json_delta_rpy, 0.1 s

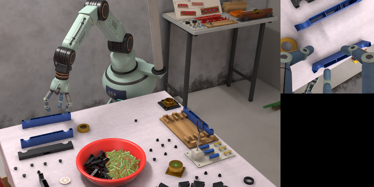R 614 76 106, 22 -8 -97, -2 -100 7, 66, tips 0 -41 147, 35 21 146, -36 20 147. Base. Camera 1807 1211 1068, -76 -44 -48, -51 86 1

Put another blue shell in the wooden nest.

{"arm": {"position": {"x": 20.9, "y": 4.2, "z": -4.1}, "rotation": {"roll": 0.0, "pitch": -2.2, "yaw": -6.1}}}
